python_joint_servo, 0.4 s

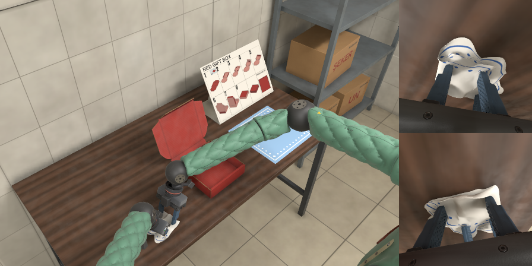R joints 80 14 -102 79 95 -56 -35, 806 167 16, -5 35 -94, -99 -14 0, 57. L joints 88 49 -114 100 95 -43 -27, 785 220 17, 12 -38 -92, 95 30 0, 37. Torso joints 709. Base. Camera 128 654 1214, 53 -52 -68, -70 -71 0
right.servo_j([1.395, 0.241, -1.783, 1.386, 1.652, -0.985, -0.615])
right.gripper.move(0.057)
left.servo_j([1.530, 0.859, -1.991, 1.738, 1.655, -0.751, -0.475])
left.gripper.move(0.037)
torso.move(0.709)
base.move(0.000, 0.000, 0.000)

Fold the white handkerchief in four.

right.servo_j([1.386, 0.238, -1.787, 1.376, 1.649, -0.984, -0.637])
right.gripper.move(0.061)
left.servo_j([1.520, 0.855, -1.996, 1.729, 1.650, -0.745, -0.467])
left.gripper.move(0.044)
torso.move(0.707)
